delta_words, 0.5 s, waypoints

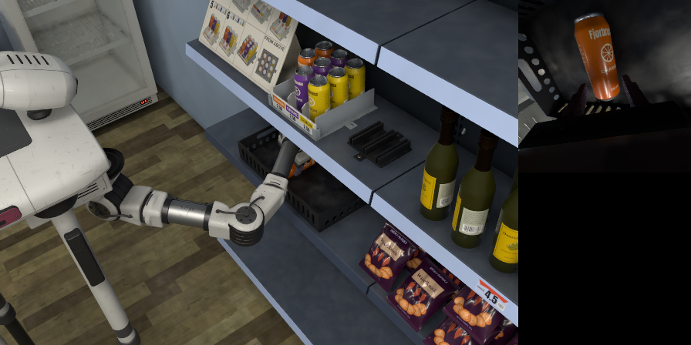R -23 1202 1330, -14 94 32, 53 34 -78, 61. Base. Camera 1259, -7 68 73, 99 11 0

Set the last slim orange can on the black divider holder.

R right 4 down 2 away 6 tipnear 6 ccw 1 B500500500
